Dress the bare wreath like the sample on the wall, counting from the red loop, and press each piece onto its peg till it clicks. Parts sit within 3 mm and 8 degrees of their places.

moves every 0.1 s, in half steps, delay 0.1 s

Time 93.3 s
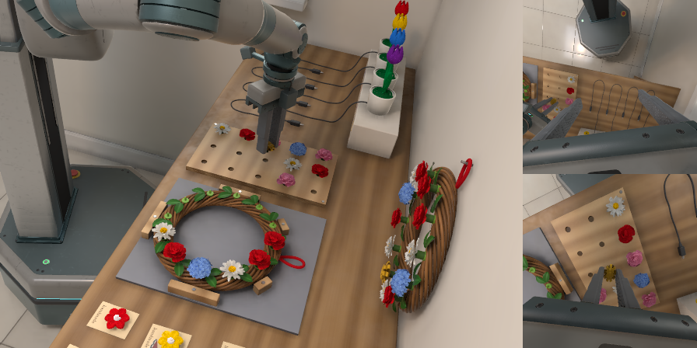C541 R530666467500600500572500570026e483562403 L507606544500600500491500600128e496547628

R420468396e382542401
R413486389499504502500e374568398
R411496388
R411500388497504500500
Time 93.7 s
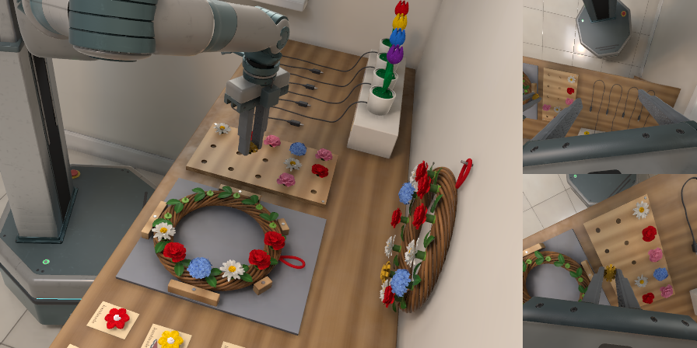C541 R517661450500600501573499568026e461571385 L507606544500600500491500600128e496547628

R414500390
R418500395
R422500400499502502500
R422502403e396698483
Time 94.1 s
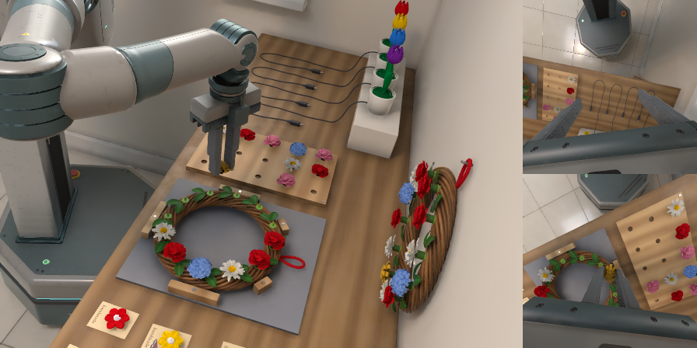C541 R505661434501600501574499568026e443590375 L507606544500600500491500600128e496547628

R424502404498502503500e404672499
R424500404496504502500e407624509
R434498417e417580509
R447498434496504502500e434540506
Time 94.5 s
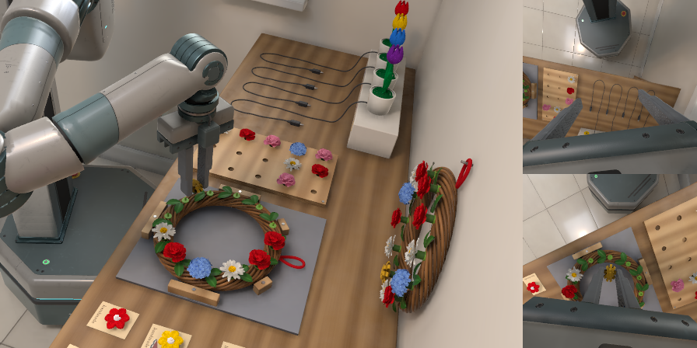C541 R492661417501600502574498567026e422624374 L507606544500600500491500600128e496547628

R466498458e459514502
R481498479
hold
hold
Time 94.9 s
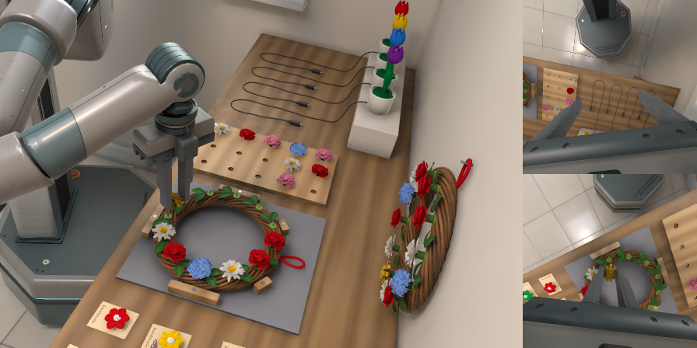C541 R487661410501600501575499566026e417627374 L507606544500600500491500600128e496547628

hold
R486516512e484492498
R478534523e476496499
R478542523
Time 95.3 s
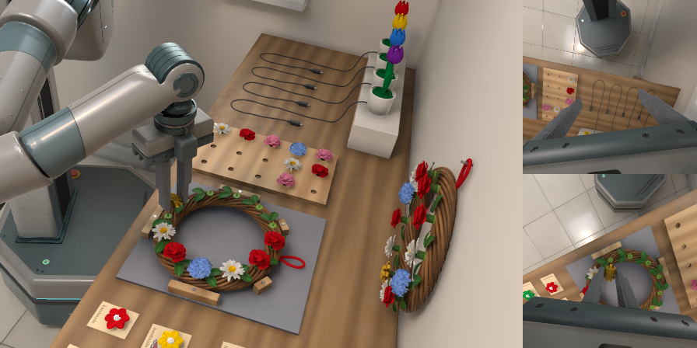C541 R486662410500600500575500566026e416626374 L507606544500600500491500600128e496547628

R484538515
R492528507
R498522503
R499514502
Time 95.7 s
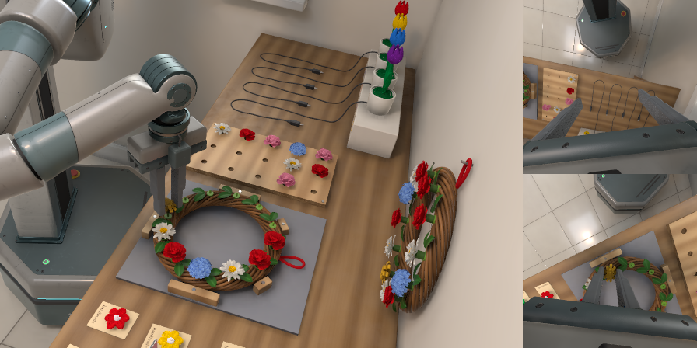C541 R484669413500600500575500566026e413627375 L507606544500600500491500600128e496547628

R499506502
hold
hold
R499502502500500500524
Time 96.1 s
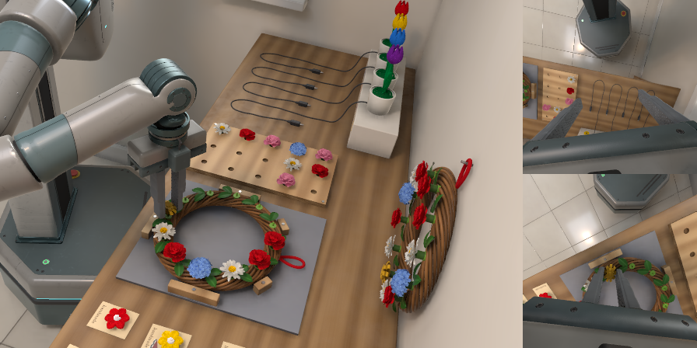C541 R484670413500600500575500566026e412628375 L507606544500600500491500600128e496547628

hold
hold
hold
R496494502
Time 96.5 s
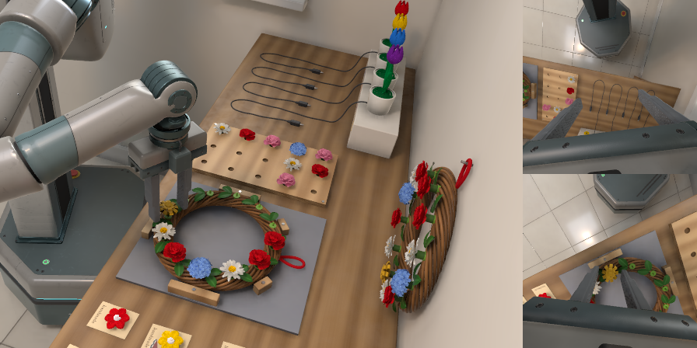C541 R484671413500600500575500566050e412628375 L507606544500600500491500600128e496547628

R496478502
R497464500
R499460502
R499470502
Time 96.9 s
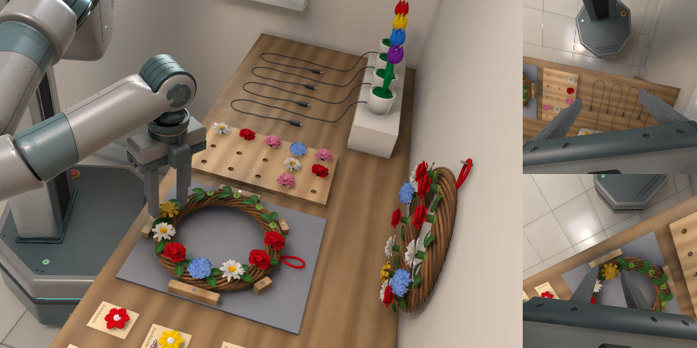C541 R484667413500600500575500566050e413627375 L507606544500600500491500600128e496547628

R499482502
hold
hold
R499496502500500500464
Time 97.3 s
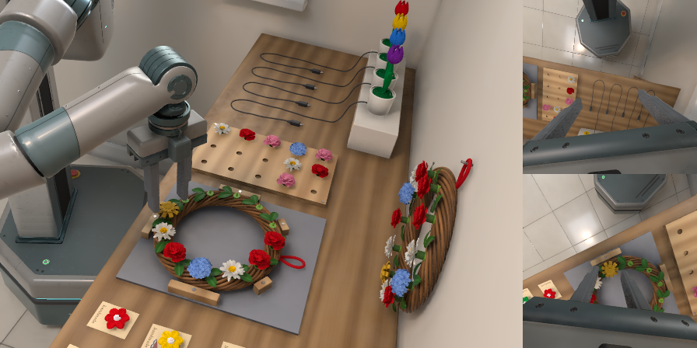C541 R484665413500600500575500566050e414626374 L507606544500600500491500600128e496547628

hold
hold
hold
R497500500
R497510500
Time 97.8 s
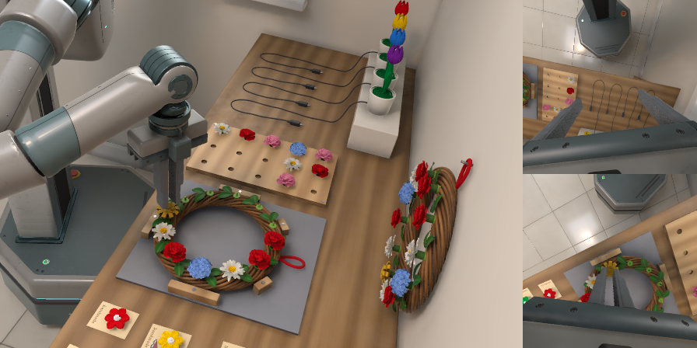C541 R484665413500600500575500566014e414626374 L507606544500600500491500600128e496547628

R496522502
R498528503
R498530503
R499520502
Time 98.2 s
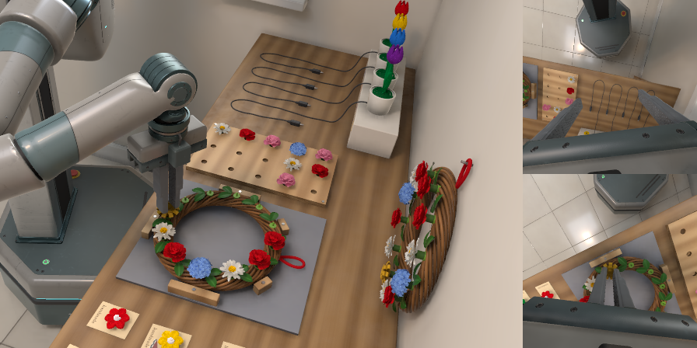C541 R484668413500600500575500566014e413627375 L507606544500600500491500600128e496547628

R497518500
hold
hold
hold
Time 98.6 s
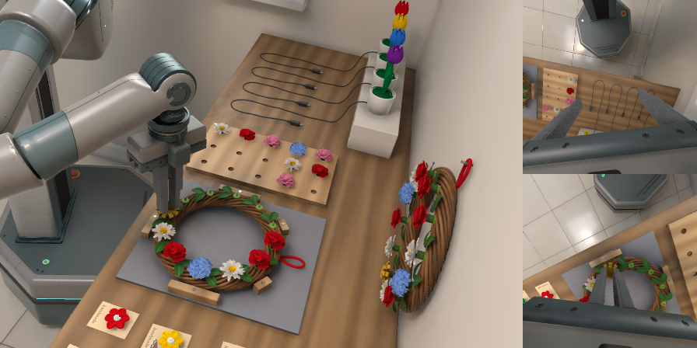C541 R484668413500600500575500566014e413627375 L506606545500600500491500600128e496547628

hold
R500494503500486500500
R507474510500472500536
R535466533500462500500
R563464559500458500500
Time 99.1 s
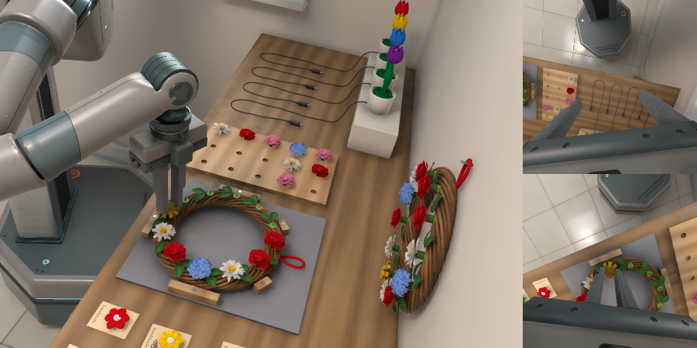C541 R485667414500600500569500572037e414627375 L507606544500600500491500600128e496548628

R588476579500456500500
R599488588500456500500
R604496591500456500500
R604498591501458498500e644356534
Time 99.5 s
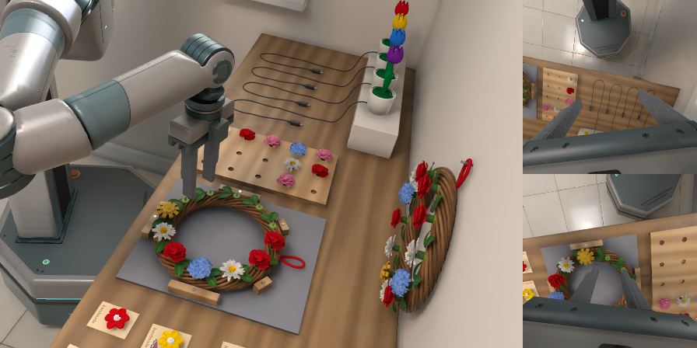C541 R499663426499600499550501587050e431608373 L507606545500600500491500600128e496547628

R605500594501458498500e645370549
R606500595501456498500e646390562
R608500596503456500500e645390579
R608500596503456500500e640402590
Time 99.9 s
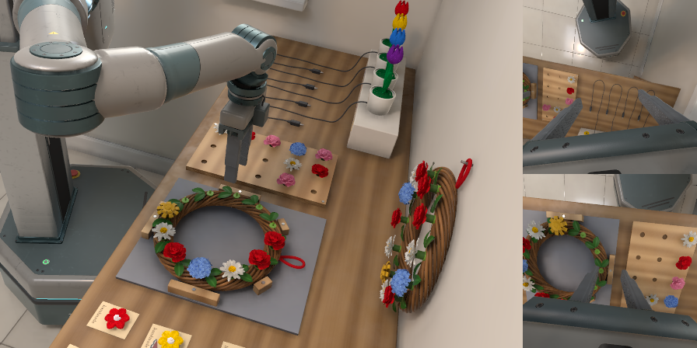C541 R516664440499600499527501596050e455585379 L507606544500600500491500600128e496547628

R608502596502456497500e633408603
R605506594502456497500e624428605
R600514590502456497500e614438608
R590520581501456498500e601462599
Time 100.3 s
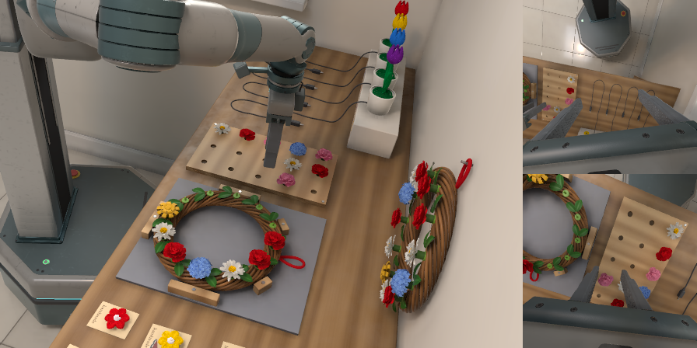C541 R534664455499600499503501600050e477570395 L507606544500600500491500600128e496547628

R573522566501456498500
R553520549501458498500
R530512530501470498500
R514504515
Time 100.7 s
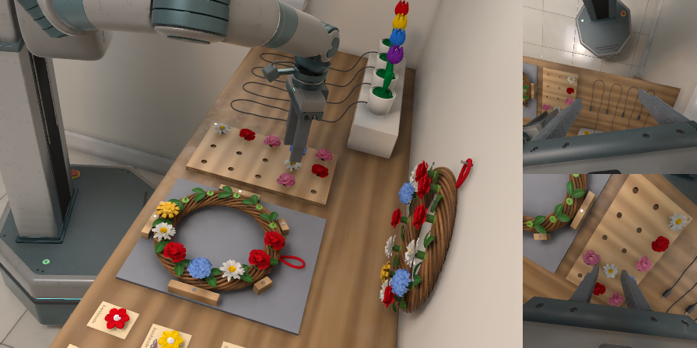C541 R546668466499600500477500597050e493565410 L507606544500600500491500600128e496547628

hold
hold
hold
hold
R498516499
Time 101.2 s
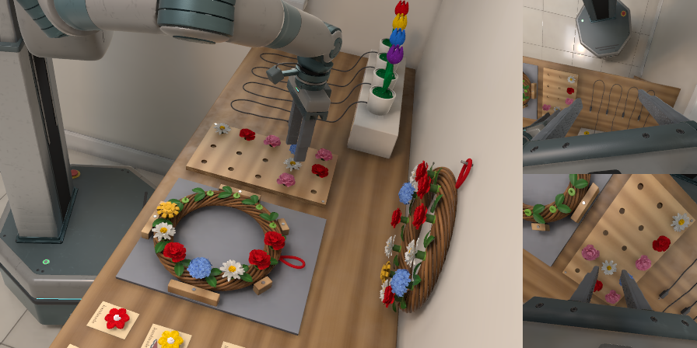C541 R547669466500600500474500597050e493566411 L507606544500600500491500600128e496547628

R498534499
R498548499
R500548500
R499538502
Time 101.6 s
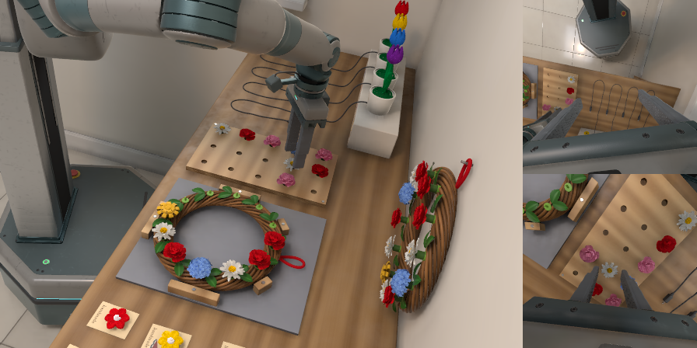C541 R547675466499600500474500597050e495568411 L507606544500600500491500600128e496547628

R499526502
hold
R497504500
hold
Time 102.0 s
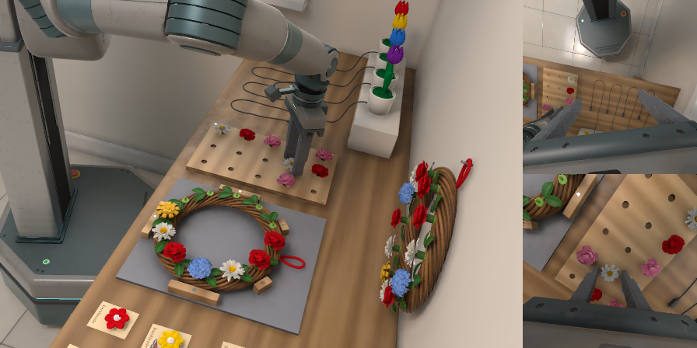C541 R547679466500600500474500597050e496570412 L507606544500600500491500600128e496547628

R497500500500500500474
R499498502
hold
hold
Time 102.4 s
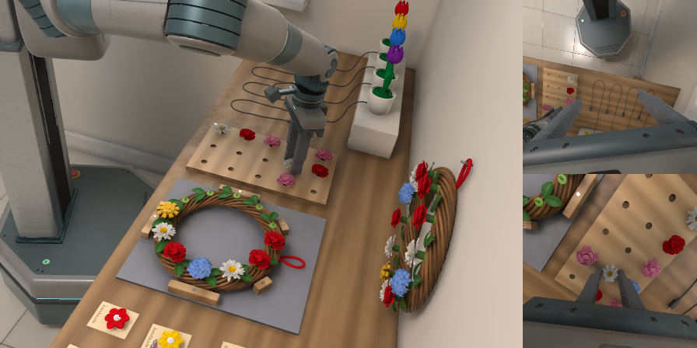C541 R547679466500600500474500597035e496570411 L507606544500600500491500600128e496547628

R498496503
R496482502
R497464500
R494438498
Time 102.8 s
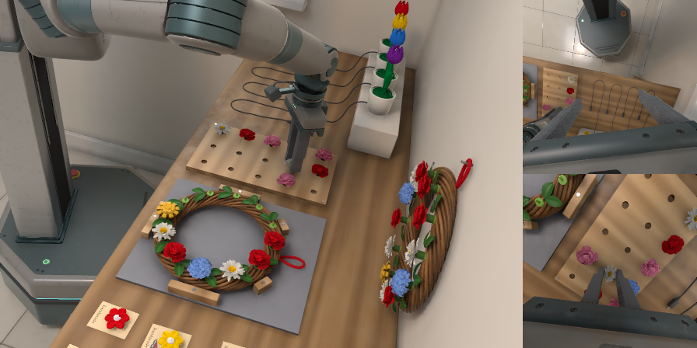C541 R547677466500600500474500597027e495569411 L507606544500600500491500600128e496547628

R486418492
R462416474e448474462
R439426455
R416450439
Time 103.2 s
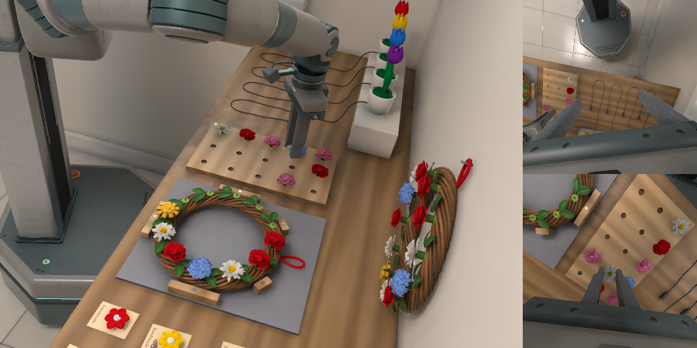C541 R544666463500600500474500597027e491565409 L507606544500600500491500600128e496547628

R403472429500500500500
R398490426
R397496424
R395498423e390564417
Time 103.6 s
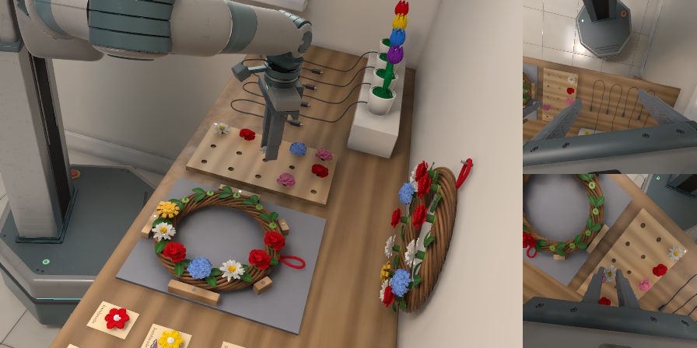C541 R529661452501600500474500597027e475566395 L507606544500600500491500600128e496547628

R395498423
R394498422
R395500423
R400500427
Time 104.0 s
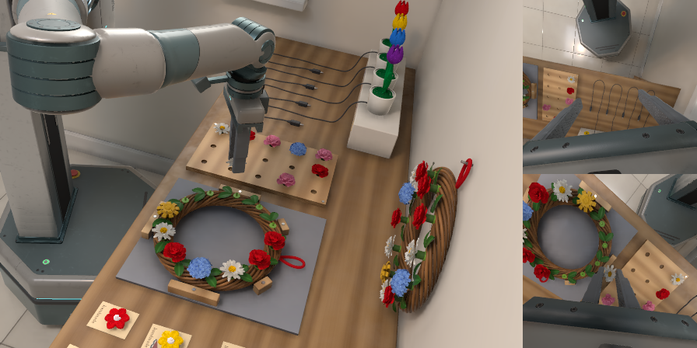C541 R512661439501600501474499597027e454578381 L507606544500600500491500600128e496547628

R408502435
R425500447
R444500461
R466498475
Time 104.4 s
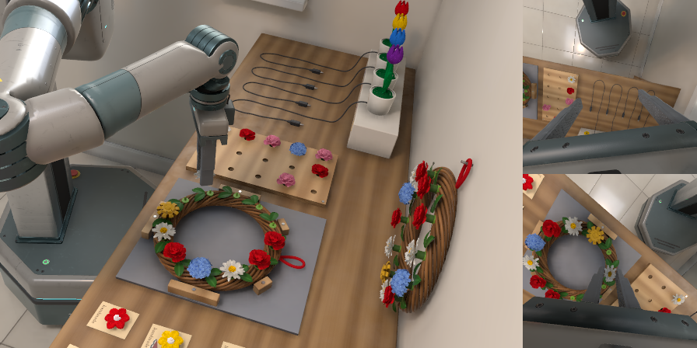C541 R497661428501600501474499597027e433609373 L507606544500600500491500600128e496547628

R482498487
hold
hold
hold
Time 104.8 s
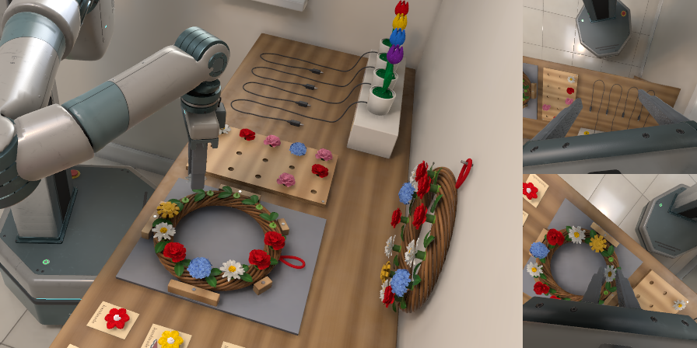C541 R495661426500600500474500597027e431613373 L507606544500600500491500600128e496547628

hold
R481518499
R465534497
R465542497e466556505
R478536496
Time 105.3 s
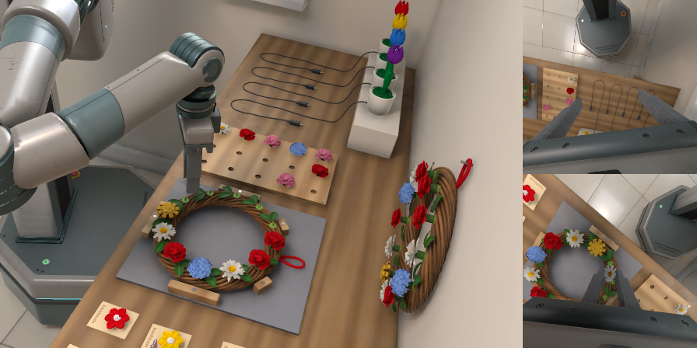C541 R492665425500600500474500597027e429617373 L507606544500600500491500600128e496547628

R491528498
R496522502
R499514502
hold
